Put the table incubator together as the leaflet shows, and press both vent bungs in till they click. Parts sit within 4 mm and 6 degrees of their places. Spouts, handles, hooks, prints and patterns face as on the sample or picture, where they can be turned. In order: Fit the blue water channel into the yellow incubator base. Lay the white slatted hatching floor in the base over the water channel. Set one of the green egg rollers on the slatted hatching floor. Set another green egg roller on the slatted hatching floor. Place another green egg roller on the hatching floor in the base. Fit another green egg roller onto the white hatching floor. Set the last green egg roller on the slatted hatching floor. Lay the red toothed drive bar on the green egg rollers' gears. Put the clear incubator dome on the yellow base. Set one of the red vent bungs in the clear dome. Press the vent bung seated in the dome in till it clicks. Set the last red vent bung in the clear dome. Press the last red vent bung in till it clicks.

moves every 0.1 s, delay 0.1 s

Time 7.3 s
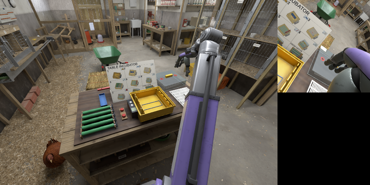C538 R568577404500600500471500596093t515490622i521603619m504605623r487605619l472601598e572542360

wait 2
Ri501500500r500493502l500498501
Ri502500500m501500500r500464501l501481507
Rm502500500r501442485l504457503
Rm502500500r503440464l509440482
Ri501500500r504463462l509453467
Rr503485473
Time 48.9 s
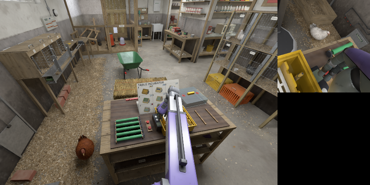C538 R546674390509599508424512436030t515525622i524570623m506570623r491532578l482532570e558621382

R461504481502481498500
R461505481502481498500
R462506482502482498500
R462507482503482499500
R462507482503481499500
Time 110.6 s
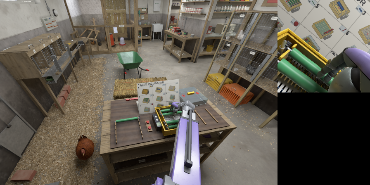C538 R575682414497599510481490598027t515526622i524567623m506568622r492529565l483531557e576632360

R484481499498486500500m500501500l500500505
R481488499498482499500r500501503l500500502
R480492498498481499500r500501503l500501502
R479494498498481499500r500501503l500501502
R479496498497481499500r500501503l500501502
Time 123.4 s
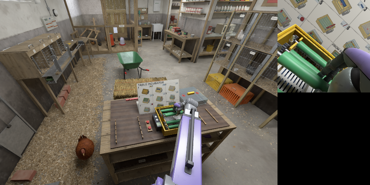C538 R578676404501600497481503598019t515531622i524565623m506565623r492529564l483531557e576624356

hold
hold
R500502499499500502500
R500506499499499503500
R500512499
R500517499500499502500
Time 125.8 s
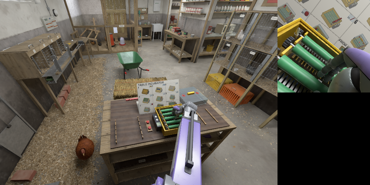C538 R577685404498600496480504598026t515527622i524568623m507568623r492528565l483531557e577631357

R472476503r499502509l499500507
R457481505500498500500l500500506
R447485507r500502505l500502507
R444489507499498500500r500501504l500502507
R443492506500498500500r500501503l500501502
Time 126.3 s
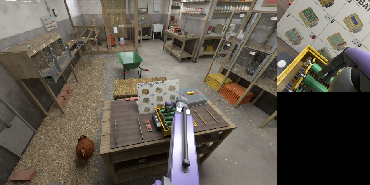C538 R560673406498600496478503597027t515527622i524569623m507568623r491530575l482531565e563622358

R443494506500497501500l500501502
R444495508l500500502
R444496510500498501500
R444497511500498501500
R445498513500498501500
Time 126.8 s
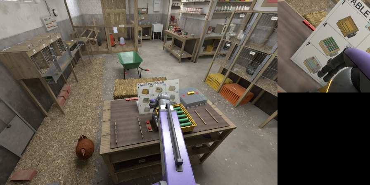C538 R527670411499600495474504596027t515527622i524569623m507568623r491531578l482532570e540619362

R446499516500498500500
R447500519
R449502524501499500500
R451504527501499499500
R454506532501500499500
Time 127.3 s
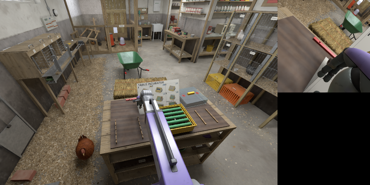C538 R499671422500600495471505596027t515527622i524569623m507568623r491531578l482532570e517619372

R458508536502501499500
R463511541502501499500
R470513544502501498500
R477514548503502497500
R483516550503502497500
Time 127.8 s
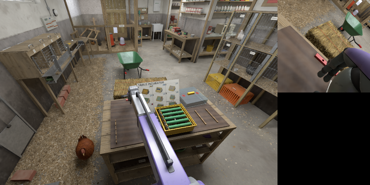C538 R479677443504600497473504596027t515527622i524569623m507568623r491531578l482532570e497624392

R489518551503503497500
R494519552503503497500
R496520550503503497500
R497521545503503498500
R499518532502502498500
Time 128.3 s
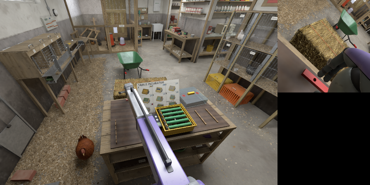C538 R473687470510600501478501598027t515527622i524569623m507568623r491531578l482532570e486633417

R501514518
R502507507
R502502501
hold
hold
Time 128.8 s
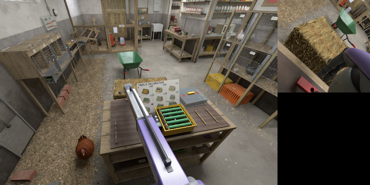C538 R472693477511599502479501598027t515527622i524569623m507568623r491531578l482532570e484639426

hold
hold
R502498500
hold
hold
R501498499
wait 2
R501504499501501500500t500502500i500498500m500499500
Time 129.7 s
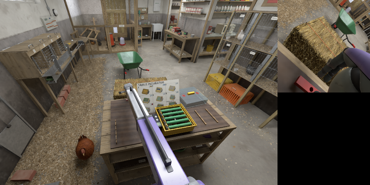C538 R473692477511599502479501598027t515527622i524569623m507568623r491531578l482532570e484639426

R501510500t500507498i500496499m500497499r500499498l501500499
R501516500t500502500i500498500m500499500r500500499l500500501
R501520500t500499500m500499500
R501518499
R501511499
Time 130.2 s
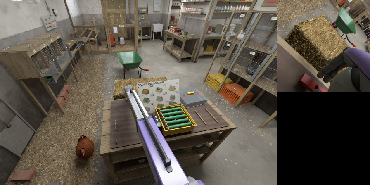C538 R473699477511599502480500598022t515530622i524566623m507567623r491531578l482532570e484645426

R501505499
hold
hold
Rt500501500i500497500m500499500
Rt500504500i500494499m500495500
Ri500494499
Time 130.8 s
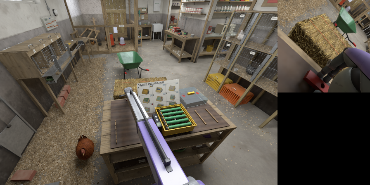C538 R473702477511599503480500598023t515528622i524566623m507566623r491532578l482532571e484648426

Rt500504500i500495499m500495500
Rt500499500i500502500m500495500
Rm500497500
Rt501507498i499499500m499498499l501501499
Rt502515495i499495499m499495497r500499496l501500497
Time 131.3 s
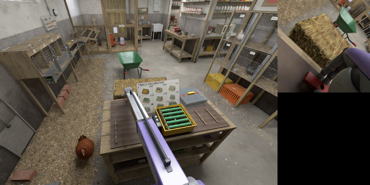C538 R473702477511599502480500598017t515529622i524563622m507560623r491532578l482532571e484648426

Rt502520493i499492498m499492496l502499496
Rt502517494r500499496l502499496
Ri499493498m500491496r500499496l502500496
R501493499r500499496l501499496
R500486499r500499496l501499496
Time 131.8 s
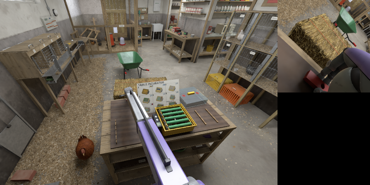C538 R473702477511599502480500598013t515533621i524561622m506561623r492530574l483531565e484648426

R499483498t501516494r500499496l501499496
R498483495500498500500r500499496
R494482488500494500500r500499496l500500498
R490480480500491500500r500499496
R487477469500487500500
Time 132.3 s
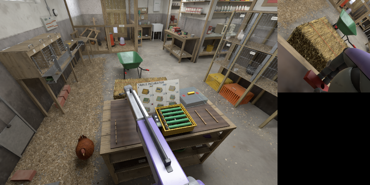C538 R471695475511599503476500597013t515533621i523561622m507561623r492529568l484530559e484641423

R485473461500483500500r500500496l500501499
R486473455500481500500
R488474452499480500500
R492476450499480500500
R495478450499480500500
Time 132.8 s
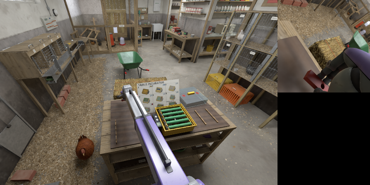C538 R464682455510599506449500586013t515533621i523561622m507561623r492528565l483531557e485630406

R497480448499480501500
R499481447500480501500
R502483446500480500500
R505484446499481500500
R511486447499481500500
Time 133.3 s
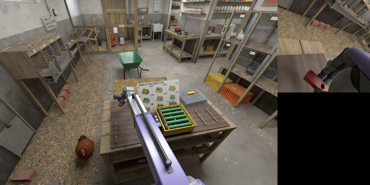C538 R462672428507599510421500562013t515533621i523561622m507561623r492528565l483531557e491622385

R518488448499480500500
R526489451499480500500
R533491455499481500500
R542493461499483500500
R547495468498485500500
